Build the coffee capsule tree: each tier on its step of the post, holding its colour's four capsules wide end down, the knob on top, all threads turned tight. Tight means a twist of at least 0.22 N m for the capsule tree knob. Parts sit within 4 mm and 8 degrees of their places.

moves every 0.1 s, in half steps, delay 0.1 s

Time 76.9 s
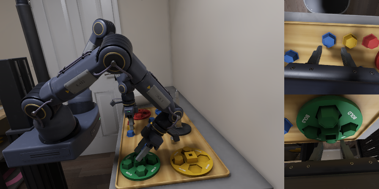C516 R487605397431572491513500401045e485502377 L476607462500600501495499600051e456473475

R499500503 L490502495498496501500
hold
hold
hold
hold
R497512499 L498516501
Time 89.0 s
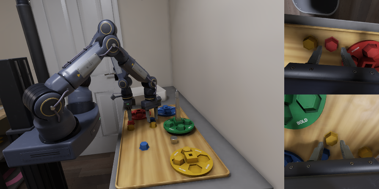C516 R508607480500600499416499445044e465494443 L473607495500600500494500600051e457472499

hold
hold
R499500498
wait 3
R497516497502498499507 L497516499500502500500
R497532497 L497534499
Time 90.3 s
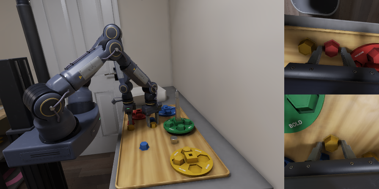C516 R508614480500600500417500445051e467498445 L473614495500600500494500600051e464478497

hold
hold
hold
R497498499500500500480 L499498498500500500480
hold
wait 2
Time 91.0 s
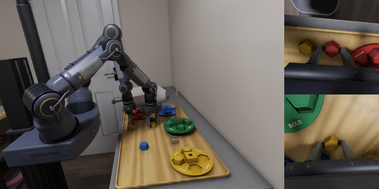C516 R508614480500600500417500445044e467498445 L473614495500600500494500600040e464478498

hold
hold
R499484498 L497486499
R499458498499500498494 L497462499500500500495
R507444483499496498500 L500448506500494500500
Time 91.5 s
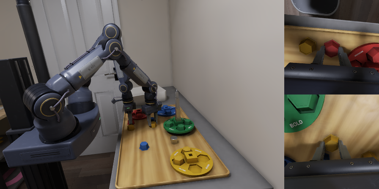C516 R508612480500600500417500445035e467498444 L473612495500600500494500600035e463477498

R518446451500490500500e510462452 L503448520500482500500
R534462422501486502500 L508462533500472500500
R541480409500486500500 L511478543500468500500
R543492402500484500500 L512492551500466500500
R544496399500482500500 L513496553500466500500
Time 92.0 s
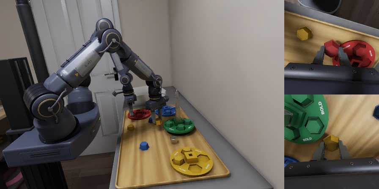C516 R517602461500600500424500435035e471488429 L475602505500600499470501596035e453469508

R543496402500484500500 L512496551502466499500
R545496401497484499500 L512496551502466499500
R545496401500484500500 L512498551500466500500
R549498406500484500500 L512500551500468500500
R553502406500484500500 L512498551502466499500
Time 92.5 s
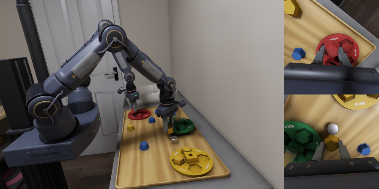C516 R529602435500600500435500424035e478489411 L479602519500600500442500582035e452470515

R555502410499484498500 L511498549502466499500
R555502410499484498500 L512500551500468500500
R557504409500484500500 L511502554500468500500
R558506413500484500500 L510504552500468500500
R558506413500484500500 L511506549500466500500
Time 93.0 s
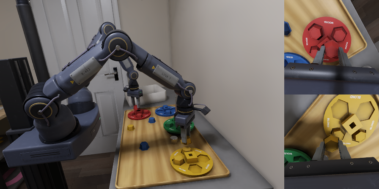C516 R545603411500600500447500415035e484497396 L482603533500600500420500560035e453472521

R551506422499484498500 L509506543500470500500
R538504441499488498500 L508504533502478499500e505512519
R525500463 L504502522502486499500e503508514
R509500484500498500500 Le502504506
hold
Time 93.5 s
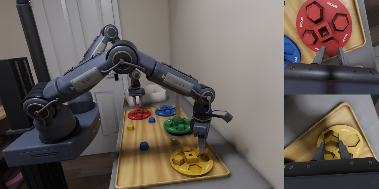C516 R555604397500600500455500411035e488505389 L484604541500600500411500545035e454475525

hold
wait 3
R499498503
hold
hold
hold
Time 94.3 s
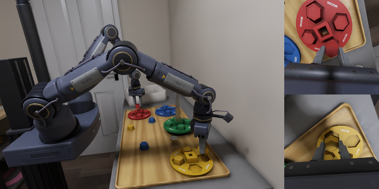C516 R555604398500600500455500411035e488505390 L484604541500600500411500545035e454475525

R499520498 L500518500497498499500
R499540496500498500500 L501536502
R497544499 L498542501
R498532501500500500500 L498536501
R497518499 L497522499
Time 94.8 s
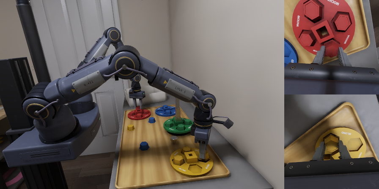C516 R555612398500600500456500410035e490510390 L485611541500600499410500544035e458481528

hold
hold
hold
R497498499500500500516 L500500500500500500510
hold
hold
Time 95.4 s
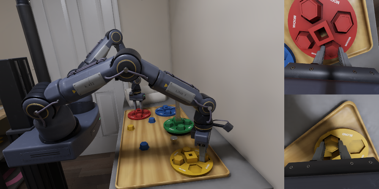C516 R555613397500600500455500410035e490511390 L485613541500600499410500544035e459481528

hold
R498498501 L497498499
hold
R498484501 L497484499
R496456501 L499458498
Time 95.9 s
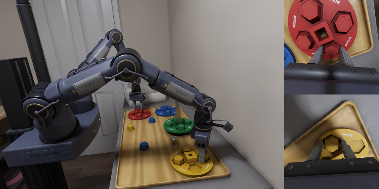C516 R555613397500600500455500410051e490511390 L485613541500600499410500544045e459481528

R481442518500496500500 L499450496496508501500
R452452545500490500500 L497466491489518506500
R431470567500486500500 L497482486483526511500
R423484577500486500500 L499492485481528513500
R420492578500486500500 L498494484481530513500
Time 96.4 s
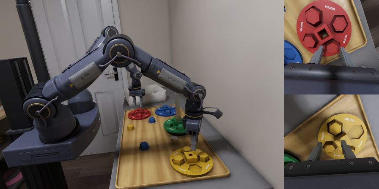C516 R544602408500600500462500407051e483494395 L484605539494599491417500556045e453478530

R416496579500486500500e475460530 L498496482482530515500
R416496579500486500500 L498498482484530514500
R420496578501486502500 L498498484486528516500
R418496580501484502500 L496500484487530517500
R418498579500484500500 L496500484485530518500
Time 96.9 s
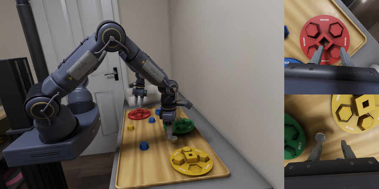C516 R523601430500600500475500403051e476484405 L484604535476595480436500577045e458483533

R420496578500486500500 L495500487487530517500
R418496579500486500500 L495500487490530519500
R418500579503486501500 L495500487490530520500
R418504579503484501500 L497500486490528520500
R418508579500484500500 L497500486492528520500
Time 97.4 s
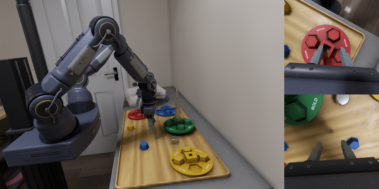C516 R501601451500600500488500401051e468480419 L484605531454587480460500591045e465492532

R418510579500486500500 L495500487493530522500
R420514578500486500500 L495500491495530521500
R420518578500486500500 L498498490497530520500
R428516566502488499500 L498498490498526518500
R444512552503490501500 L497498492499520515500
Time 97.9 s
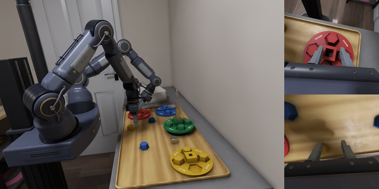C516 R482605470500600499501499400051e460480434 L483605529436576489483500599045e472499527

R465508532501492502500 L498498494500512511500
R485502512 L497500497499506504500
R494500502
hold
L499498498
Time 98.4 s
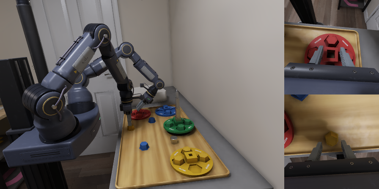C516 R474607478500600500506500400051e457482440 L483605528429570496494500600045e475503524

hold
hold
R501498496
hold
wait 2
R497516499 L497512499
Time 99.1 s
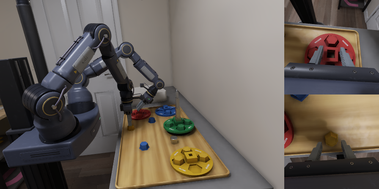C516 R474607478500600500506500400051e457482440 L483605528429571496494500600045e475503524

R497532499 L497526499
R497536499 L497528499
R499526498 L497520499
R499514498501500497500 L497512497
hold
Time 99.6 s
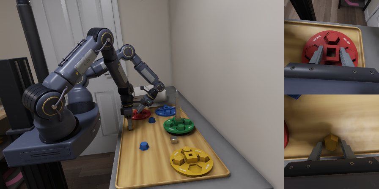C516 R474614478500600500506500400051e458487444 L483611528429570495494500600045e477507525

R497498499
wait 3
R499498498500500500480 L499498498500500500490
hold
R497500499
hold
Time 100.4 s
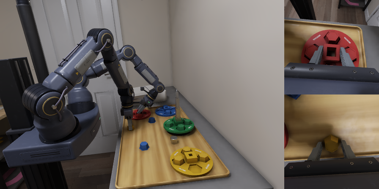C516 R474614478500600500506500400051e458487444 L483611528429570495494500600045e477507524

hold
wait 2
R499498498500500500494
R499486498 L497482499500500500490
R499462498 L497458499
R505446485500506500500 L505434490500492500500
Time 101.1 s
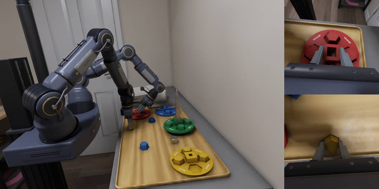C516 R474612478500600500506500400035e457484442 L483609528429571495494500600041e476504524

R522446462500514500500 L515422476500478500500
R540460441500520500500 L527420463500468500500
R550480427500522500500 L536428453500464500500
R553494423500524500500 L541436449500464500500
R554498421500524500500 L543438448500464500500
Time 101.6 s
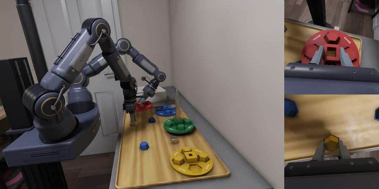C516 R483603465500600500491500400035e460477429 L490590520433571479470500595041e471495524

R556498418500526500500e531500444 L542436446500464500500
R554496421500524500500e529502445 L540438447500464500500
R554496421500524500500e527504450 L543438448500464500500
R556498420499526498500e525504451 L543436448500464500500
R554498421499526498500e523508451 L543436448500464500500
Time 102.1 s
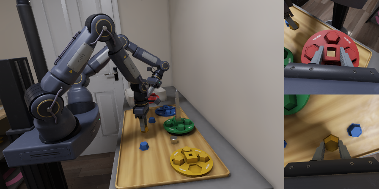C516 R497602446500600500471500404035e466477417 L501575508442571460443500582041e469491523

R554498421500524500500e521510452 L545436448500464500500
R555498423500524500500 L544438450498464501500
R556498420500524500500 L544436450498462501500
R555498423499524498500 L544438452500462500500
R556498418499526498500 L547438449500462500500
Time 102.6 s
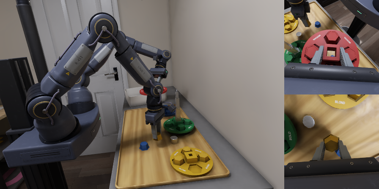C516 R514602423500600500447500415035e472480402 L514557493461570441417500555041e465484519

R554500421500524500500 L549446446500464500500
R553500423500524500500 L552456443500464500500
R555502423500524500500 L556466437499464498500
R555504423499524498500 L558480437499464498500
R556506420499526498500 L559494434500464500500
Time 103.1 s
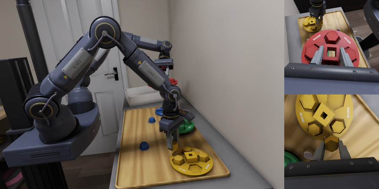C516 R529602402500600500429500429035e478486392 L529546478483571431403500524041e464481514

R553504423500524500500 L557508435500464500500
R547504430500522500500 L551516441499466498500
R536504447499516498500 L538514457499474498500
R522502467499512498500 L522510473500484500500
R509498488
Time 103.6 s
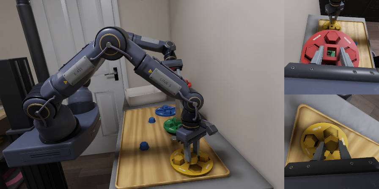C516 R541604385500600500418500443035e482493386 L542548463502570429400500497041e466481508

hold
hold
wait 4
R496498501
hold
hold
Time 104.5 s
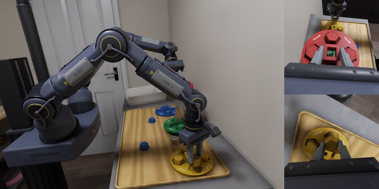C516 R542604384500600500416500445035e482494386 L543549462503571429400500495041e466482508

R498498501
R498502501 L498498501
R498520501 L497502499
R500540500498500501500 L497514497
R500544500 L497552497
R498534501 L497590499
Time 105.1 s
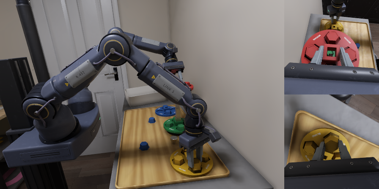C516 R543611384500600499416499445035e485499386 L543554462504571430400500495041e468483508

R498516501 L498608501
L497602503
L496578501
L496550501
L498520501
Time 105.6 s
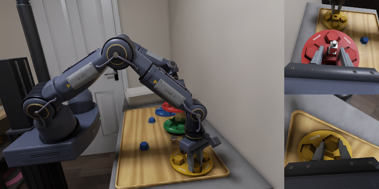C516 R543613384500600499416499445035e485500386 L543578462503571429400500495041e475493509

hold
L498496501
hold
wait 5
L496526501
L496552501
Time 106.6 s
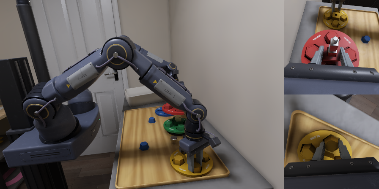C516 R543613384500600499416499445035e485500386 L543579462504571429400500495041e476495509

L498554501
L498536501e514526493
L496522501
L496512501
L498504501
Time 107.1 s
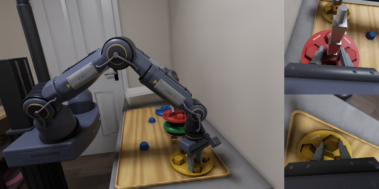C516 R543613384500600499416499445035e485500386 L543591462504571429400500495041e479501508

hold
hold
hold
R498500501499500498516 L498498501500500500510
L498498501500500500503
hold
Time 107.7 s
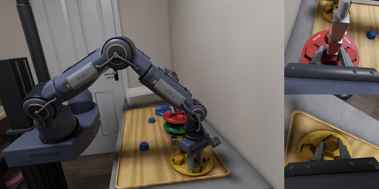C516 R543613384501600499416500445035e485500386 L543591462504571429400500495042e479501508

hold
hold
hold
hold
hold
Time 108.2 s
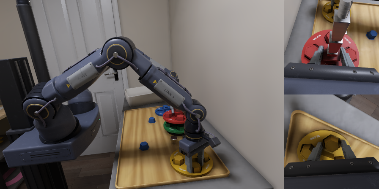C516 R543614384501600499416500445051e485500386 L543591462504571429400500495044e479501508

R498490501 L495488510
R498478501 L496470529
R497464503500502500500 L487454553504502499500
R493454511500506500500 L473452572511506500500
R491450516500512500500 L450462580517512500500
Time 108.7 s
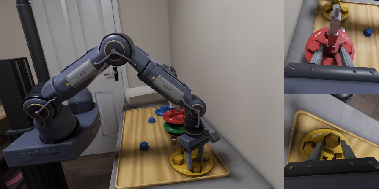C516 R543608385501600499416500446051e484498387 L541584470503572431400500496044e476497511

R489452523501516502500 L428484577523516500500
R487454528501518502500 L415506552525518499500
R486458531500518500500 L410522505525518499500
R487458530500516500500 L416532460527518499500
R487456530500516500500 L429536432526518497500
